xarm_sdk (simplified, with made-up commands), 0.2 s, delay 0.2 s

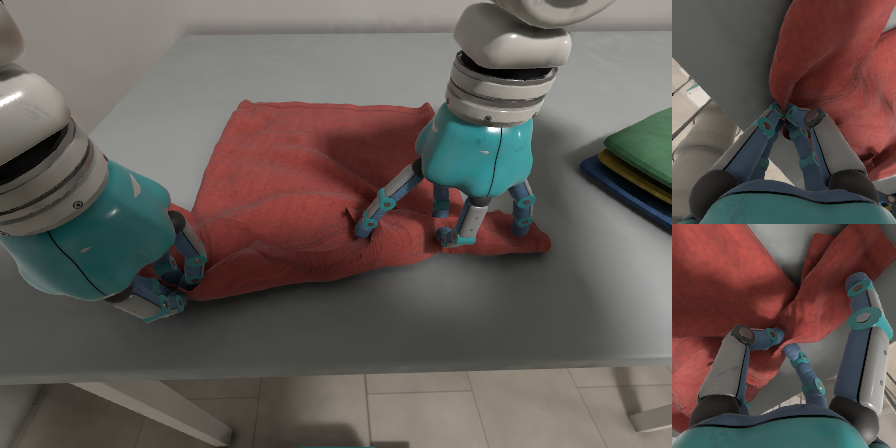R 354 -106 26, -1 -1 -100, -100 -1 1, 1, tips 0 -9 120, 75 0 121, 0 6 119, -79 0 121. L 289 138 26, 14 -4 -99, 92 38 11, 1, tips 0 6 124, 7 0 128, 0 -8 125, -8 0 125. Base. Head 0 48. Camera 155 0 254, 67 0 -74, 0 -100 0
right.set_servo_cartesian([353.9, -105.9, 26.1, 179.6, -0.6, -89.7])
right.set_gripper_position(8)
right.move_thumb(0.0, -8.8, 120.3)
right.move_index(75.4, 0.0, 121.4)
right.move_middle(0.0, 5.7, 118.9)
right.move_ring(-78.6, 0.0, 120.7)
left.set_servo_cartesian([289.5, 137.8, 26.0, 173.4, 5.4, 112.0])
left.set_gripper_position(8)
left.move_thumb(0.0, 6.1, 124.3)
left.move_index(7.2, 0.0, 128.1)
left.move_middle(0.0, -8.5, 125.0)
left.move_ring(-8.4, 0.0, 125.1)
base.move(0.0, 0.0, 0.0)
head.move(-0.1, 48.0)

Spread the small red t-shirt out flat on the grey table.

right.set_servo_cartesian([345.9, -108.7, 50.5, 179.5, -0.6, -89.7])
right.set_gripper_position(0)
right.move_thumb(0.0, 12.3, 104.2)
right.move_index(75.0, 0.0, 121.6)
right.move_middle(0.0, -21.4, 95.3)
right.move_ring(-76.7, 0.0, 121.6)
left.set_servo_cartesian([289.4, 137.8, 26.0, 173.5, 5.4, 112.0])
left.set_gripper_position(0)
left.move_thumb(0.0, -24.2, 98.9)
left.move_index(-41.5, 0.0, 83.7)
left.move_middle(0.0, 31.5, 86.1)
left.move_ring(31.5, 0.0, 85.3)
base.move(-0.1, 0.0, 0.0)
head.move(-0.1, 47.9)
